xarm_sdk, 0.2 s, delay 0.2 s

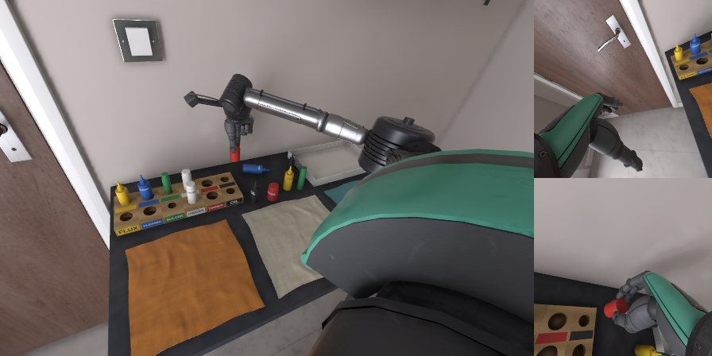R 551 -500 137, 0 -1 -100, 66 -76 1, 23, tips 15 28 125, 24 65 125, 6 66 126, -10 43 56, -22 42 51. L 461 64 192, 0 0 -100, -100 0 0, 96, tips 15 12 123, 21 -106 124, 4 -106 125, -13 -107 122, -28 -104 102. Base. Head -50 35. Camera 104 -68 523, 45 -63 -63, -76 -64 8
right.set_servo_cartesian([550.6, -500.0, 137.0, 179.4, 0.5, 41.0])
right.set_gripper_position(201)
right.move_thumb(15.5, 27.7, 124.5)
right.move_index(23.7, 64.8, 125.3)
right.move_middle(5.9, 65.9, 125.9)
right.move_ring(-9.8, 42.5, 55.9)
right.move_little(-22.1, 41.9, 51.0)
left.set_servo_cartesian([461.1, 63.9, 192.1, 179.9, 0.0, -89.9])
left.set_gripper_position(850)
left.move_thumb(15.1, 12.0, 123.1)
left.move_index(21.1, -105.7, 124.2)
left.move_middle(4.0, -106.2, 125.3)
left.move_ring(-12.5, -106.9, 121.6)
left.move_little(-28.1, -104.4, 102.2)
base.move(0.0, 0.0, 0.0)
head.move(-50.3, 35.4)

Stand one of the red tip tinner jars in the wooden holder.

right.set_servo_cartesian([566.4, -437.8, 136.0, 179.4, 0.5, 47.3])
right.set_gripper_position(72)
right.move_thumb(14.5, 38.7, 122.5)
right.move_index(23.5, 61.3, 124.4)
right.move_middle(5.7, 59.1, 123.3)
right.move_ring(-10.0, 42.3, 55.7)
right.move_little(-21.5, 41.1, 51.2)
left.set_servo_cartesian([461.3, 63.8, 191.9, 179.9, 0.0, -89.9])
